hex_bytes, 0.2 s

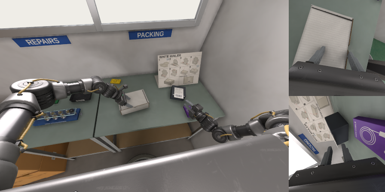R 329 632 421, -38 20 90, -6 97 -24, 30. L -114 622 422, 53 84 13, 31 -5 -95, 73. Base. Head -10 52. Camera 713, 0 79 61, 100 0 0

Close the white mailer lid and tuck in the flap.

800800800800800800B9E800800800800800800567800800800800800
